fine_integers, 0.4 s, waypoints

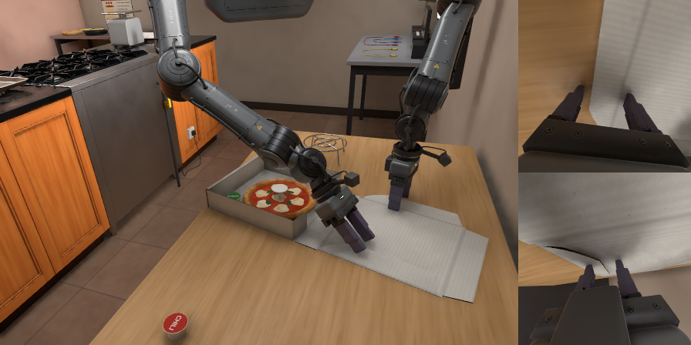R 572 89 25, 56 44 -70, -65 76 -4, 40. L 429 267 14, 3 -4 -100, 67 -74 5, 73. Base. Camera 1160 -259 563, -86 17 -48, 22 97 -5
57200,8878,2452,-8357,22183,2971,4036,42910,26688,1427,28907,11038,264,7251,0,0,0

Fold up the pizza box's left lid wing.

56589,8831,1473,-8405,22387,3075,3992,43828,25507,927,28722,10978,386,7329,-7,12,6
